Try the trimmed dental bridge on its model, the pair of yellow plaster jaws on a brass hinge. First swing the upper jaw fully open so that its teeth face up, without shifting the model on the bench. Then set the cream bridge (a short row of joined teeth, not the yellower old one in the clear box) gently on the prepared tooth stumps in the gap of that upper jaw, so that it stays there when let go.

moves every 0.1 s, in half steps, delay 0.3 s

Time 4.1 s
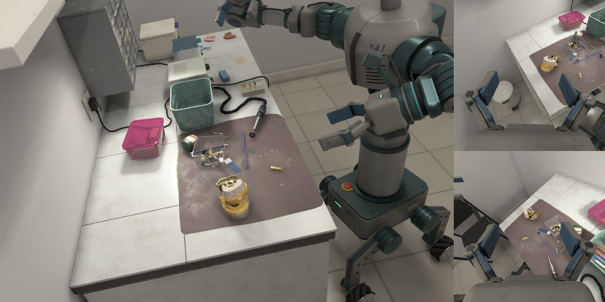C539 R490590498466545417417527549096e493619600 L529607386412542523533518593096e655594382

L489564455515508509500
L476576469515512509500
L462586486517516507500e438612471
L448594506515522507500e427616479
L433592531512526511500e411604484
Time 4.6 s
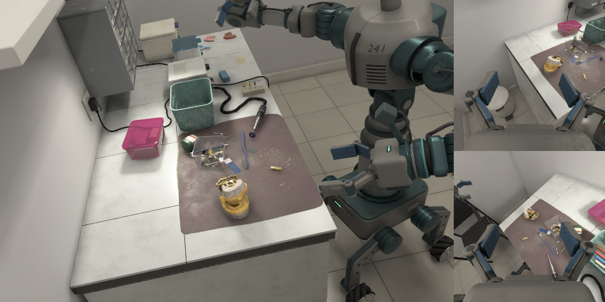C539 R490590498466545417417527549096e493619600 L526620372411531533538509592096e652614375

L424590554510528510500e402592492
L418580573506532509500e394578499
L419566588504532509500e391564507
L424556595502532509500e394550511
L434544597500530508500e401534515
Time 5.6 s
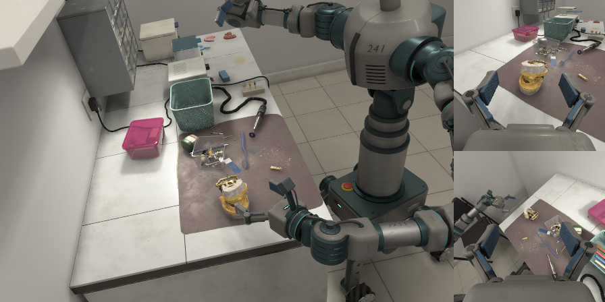C539 R490590498466545418417527549096e493619600 L491659404439511578579506561096e605655374

L498498508e487502504
Le493502503
hold
L502496500
hold
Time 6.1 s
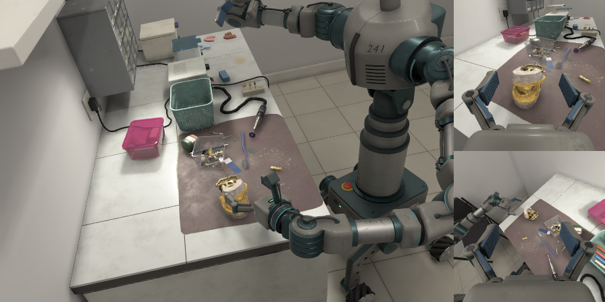C539 R490590498466545417417527549096e493619600 L487662412445511583583509554096e596657377

hold
L504494501
L504492503
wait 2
L497508505
L491518513
L485530524
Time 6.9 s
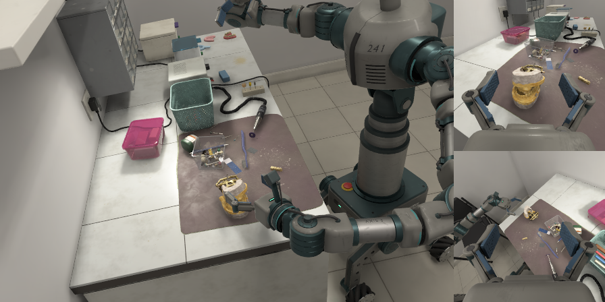C539 R490590498466545417417527549096e493619600 L487661412445511583583509554096e597656377

L480538531500502500497
L477534534
L479524533500500500497
L484514529
L487508526
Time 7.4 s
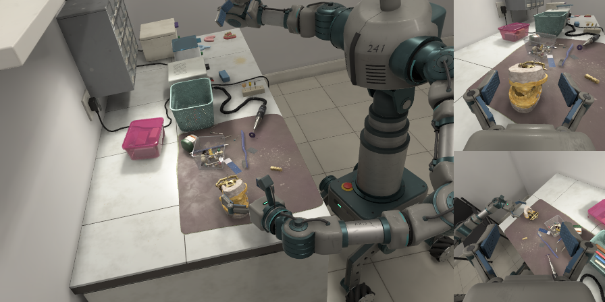C539 R490590498466545417417527549096e493619600 L483669418446511583584508554093e593660380

L488504518
L493502513
hold
L502496502
hold
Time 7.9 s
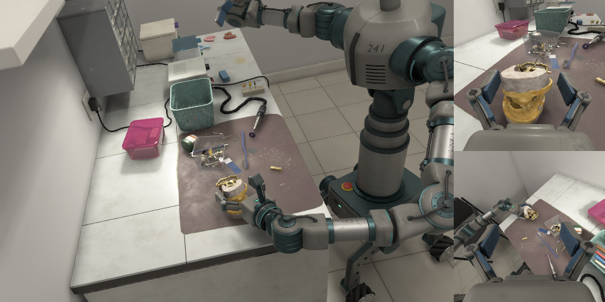C539 R490590498466545417417527549096e493619600 L478673424446511583584508554091e588663383

L502496500500500500493
hold
hold
hold
L502496500500500500476
hold
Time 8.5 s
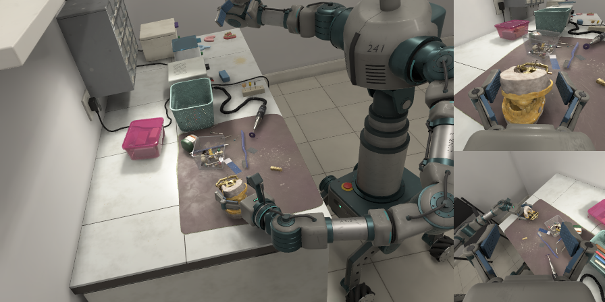C539 R490590498466545417417527549096e493619600 L478673425446511583584508554084e588663383

hold
hold
hold
hold
L502496502496500499500
